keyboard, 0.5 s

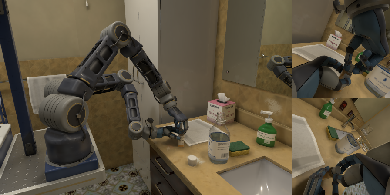R 148 436 877, 0 100 0, 69 0 -73, 10, tips 12 28 103, 20 54 105, 5 47 102, -8 37 46. L 148 467 884, 80 21 -56, -57 0 -82, 22, tips 13 -22 104, 18 -57 105, 5 -56 105, -9 -36 47. Camera 519, -1 29 96, 100 3 0

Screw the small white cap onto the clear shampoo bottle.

R> d1 w1 e10 x9 index 1 -2 0 middle 0 1 2 L> x15
